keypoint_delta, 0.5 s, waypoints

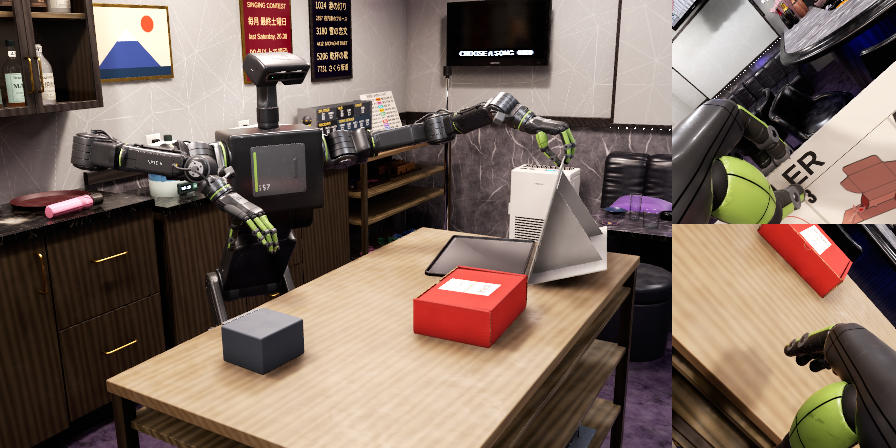R -213 462 1613, 7 100 -3, 93 -8 -35, 96, tips 15 -12 123, 21 106 124, 4 106 125, -13 106 122, -28 104 102. L 592 308 1820, 37 91 -20, -76 42 50, 2, tips 16 -34 123, 22 -53 124, 5 -49 123, -12 -47 122, -27 -52 109. Base. Camera 592, -1 25 97, 100 3 0

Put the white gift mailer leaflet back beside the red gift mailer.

R500500500t500500500i500499500m500500500r500500500l500500500 L447492521514494494507496499t501485495i499510497m500505499r500500500l501501500 B500500500
